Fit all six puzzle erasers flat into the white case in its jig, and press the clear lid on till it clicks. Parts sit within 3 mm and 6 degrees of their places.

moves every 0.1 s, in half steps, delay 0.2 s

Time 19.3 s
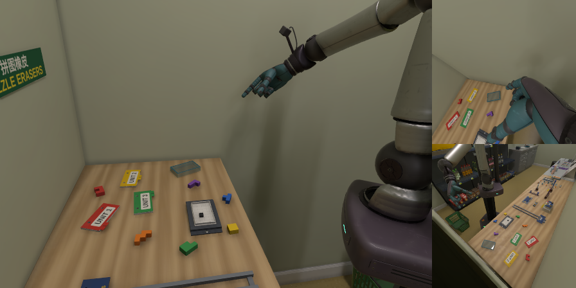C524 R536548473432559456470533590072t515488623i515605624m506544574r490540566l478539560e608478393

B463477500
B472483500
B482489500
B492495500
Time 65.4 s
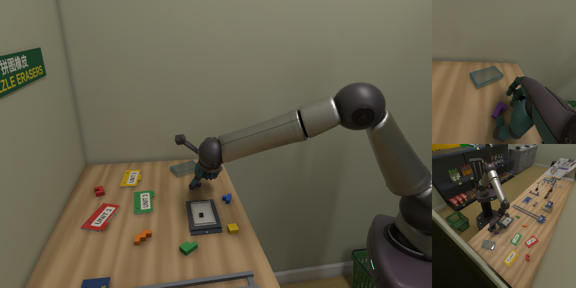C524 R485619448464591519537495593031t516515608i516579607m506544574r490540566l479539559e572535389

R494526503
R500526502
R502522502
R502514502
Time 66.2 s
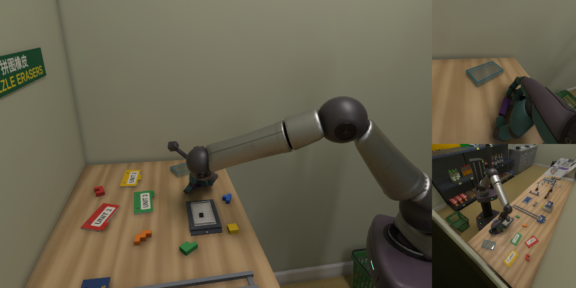C524 R483625449466591523546495589031t516515608i516579607m506544574r490540566l479539559e567541389

Rt500504499i500495500
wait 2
Rt501505499i501495500
Ri501495500
Ri501495500
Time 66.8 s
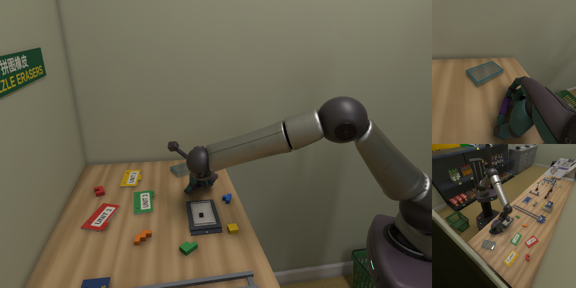C524 R483625449466591523546495589025t516519607i516574608m506544574r490540566l479539559e567541389

Rt499499500i500499499
Rt499502499i500496498m500500498r500500498l500500499
Rt500505498i501494497m500500497r500500497l501500497
Rt501507499m500500497
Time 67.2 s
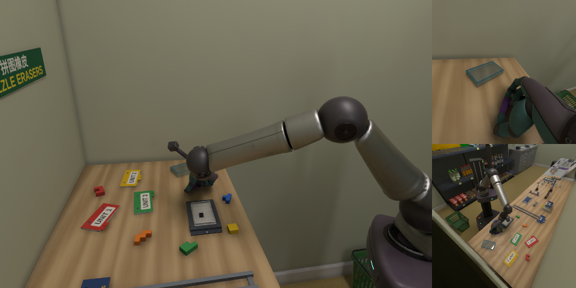C524 R483625449466591523546495589022t516520606i517571608m506544574r490540566l479539559e567541389

R502488500t501508498i501492498m500500497r500500497
R502470500m500500497r500500497l501500497
R503454492500496500500m500500497
R506448479500488500500m500500497r500500497
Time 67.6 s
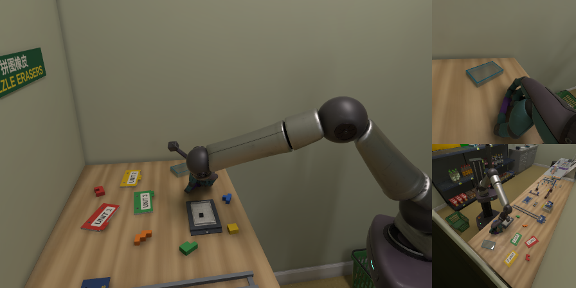C524 R483624449466591523546495589021t517522606i517571607m506544570r490540562l479539557e567541389

R507452461500476502500m500500497r500500497l500500498
R509462441500464502500
R509470426500456502500m500500497r499501498l500501498e559446485
R513480418500452500500
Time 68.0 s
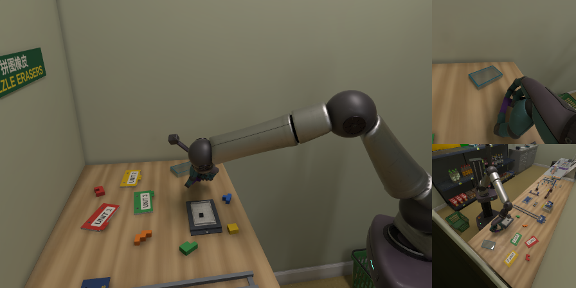C524 R483616445464591520539495592020t517522607i517571607m507544567r491540559l479539554e573534387

R512488414500450500500
R514494414498450500500m500501498r500501499l500501499
R512502414498450502500
R513508420498454502500
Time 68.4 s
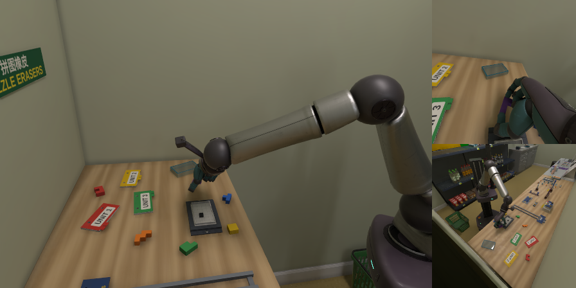C524 R485613432460591510514495599020t517522607i517571607m507544564r490541558l479540552e583527384

R510516432498460502500r500501499l500501499
R508524451500472500500
R507524471500482500500
hold
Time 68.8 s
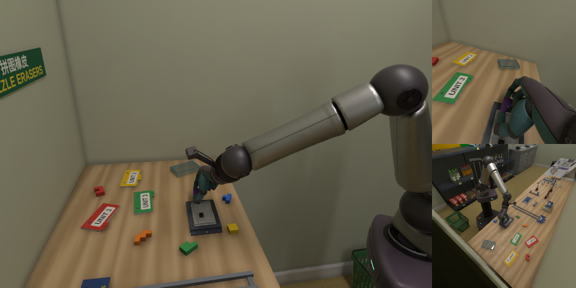C524 R486615418458591499489496599021t517522607i517571607m507545563r490542557l478541551e588523383

R504508496
hold
hold
hold
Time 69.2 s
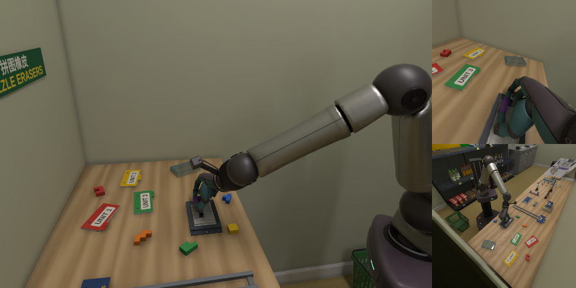C524 R487618416458591497483496598021t517522607i517571607m507545563r490542556l478542551e588523382

R502500502498502500500
R502502502
R502506502498502498500
R502508502
R502510502
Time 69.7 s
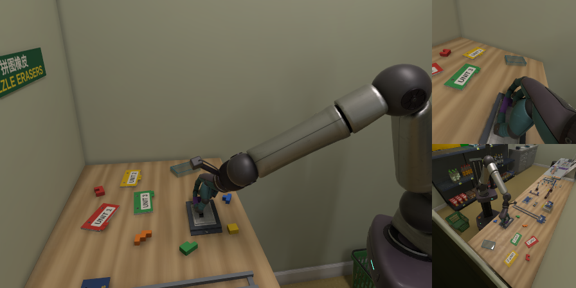C524 R487618416458591497484496599021t517522607i517571607m507545563r490542556l478542551e588523382

R502510502
R502510502
R500510502
R500508502
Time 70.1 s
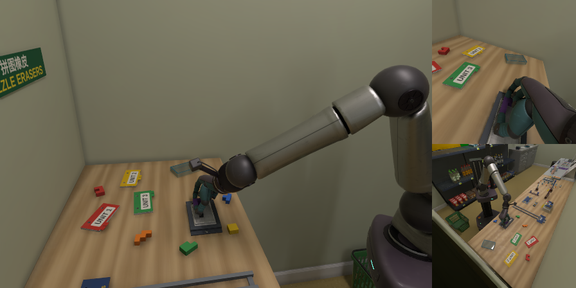C524 R487620416459591496484497599021t517522607i517571607m507545563r490542556l478542551e587524382

hold
hold
hold
Rt500506498i501494498r500501500
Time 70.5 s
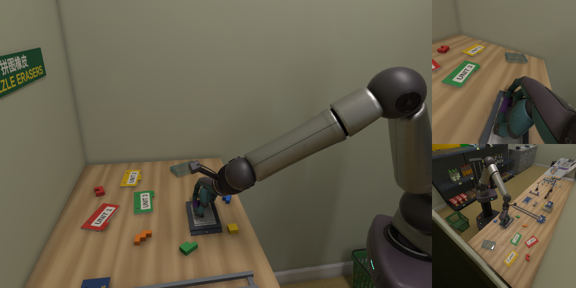C524 R486622416459591496484497599021t517522607i517571607m507545563r490543556l478542551e586525382

Rt500502500i500498500
R502498502t500499500i500501500r500499500
Rt500496500i500503500r500499500
Rt498495500i500505499
Rt497495501i499506500m500499505r500499504l500499504
Rt499497500i499504500m500499506l500499503
Rt500499500m500500506r500499507l501498506
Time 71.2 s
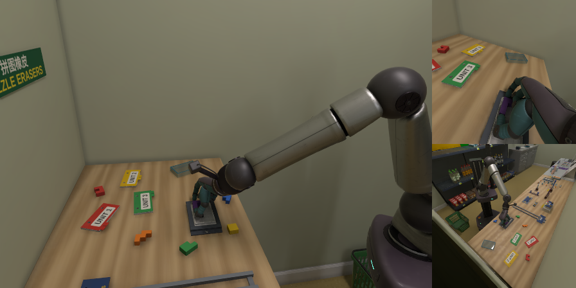C524 R486622416459591496484497599028t515517607i517576607m507545564r490542557l478541551e586525382

Rm500500506r500499505l500500503
Rt501500500m500500505r500500504l500500503
R502494502m500499504l500500502
R502480500r500500502
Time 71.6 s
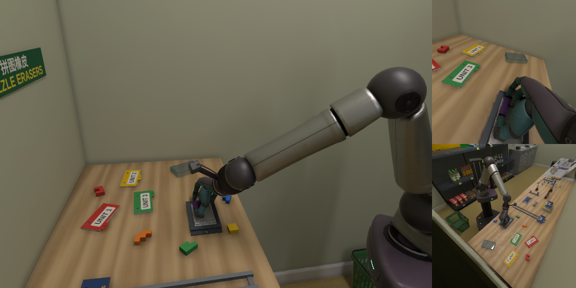C524 R486622416459591496484497599030t515516607i516578607m507544572r490540564l478540557e586525382

R498464496m500500501l501499502
R479454478500502500500
R457454457500504500500
R430462432502506500500l500500501
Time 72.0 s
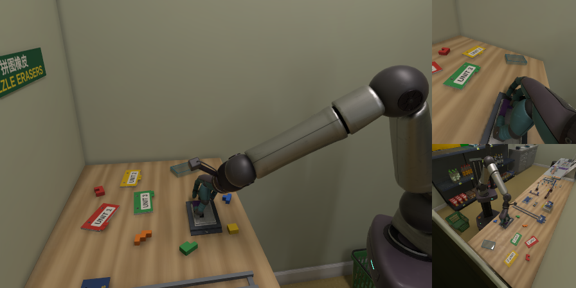C524 R485617415459591496484497599030t516516607i516578607m506544574r490540566l479539559e587524382

R414476416502506500500
R407488408502506500500e432558472
R408498406500506500500
R420506417500506500500
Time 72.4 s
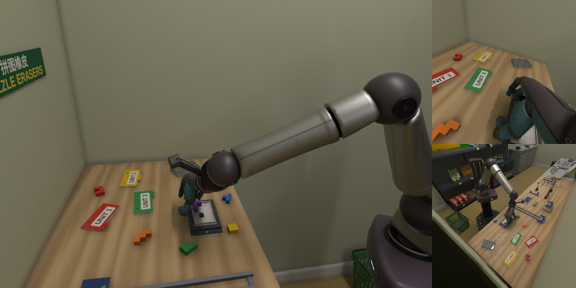C524 R473613403459591499488496599030t516516607i516578607m506544574r490540566l479539560e580529379

R431512428
R449522446500504502500
R466526464
R482522480
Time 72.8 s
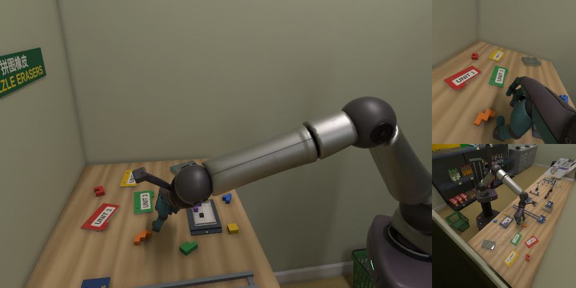C524 R460615391459591500491496599030t516516607i516578607m506544574r490540566l479539560e570540374

hold
hold
hold
hold
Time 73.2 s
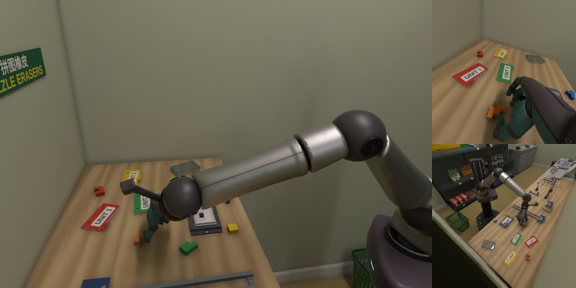C524 R458617388459591500491496600030t516516607i516578607m506544574r490540566l479539560e567543372

R496510500t500505499i500495500
R490520501
R490530501
R494530501i500499500
R500528502502500500500t500504499i500497499m500500498r500500498l500500498
